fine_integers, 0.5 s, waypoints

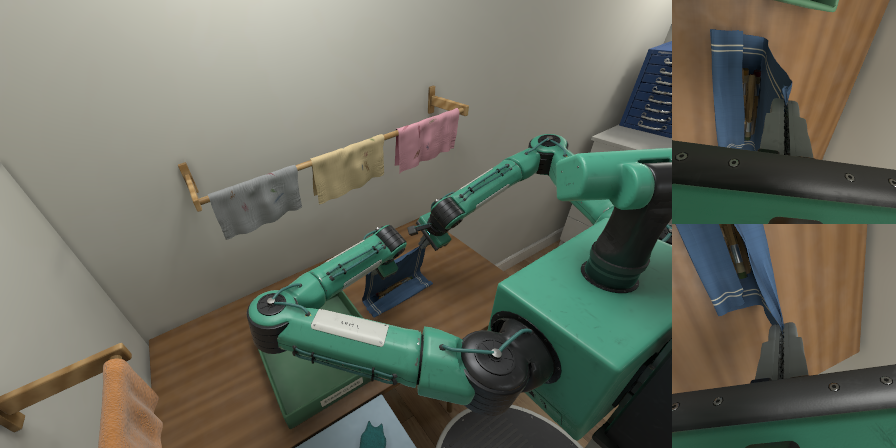R 564 -36 956, 46 0 -89, 89 -2 46, 2. L 559 167 956, 46 -2 -89, 89 -2 46, 2. Base. Camera -103 559 1730, 74 -32 -60, -48 -87 -13
56379,-3646,95619,19686,19378,4806,238,55855,16738,95637,19744,19302,4563,236,0,0,0

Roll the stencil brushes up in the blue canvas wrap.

56944,-3642,96139,19611,19312,4900,312,56965,16753,96737,19612,19181,4726,313,3,0,-2
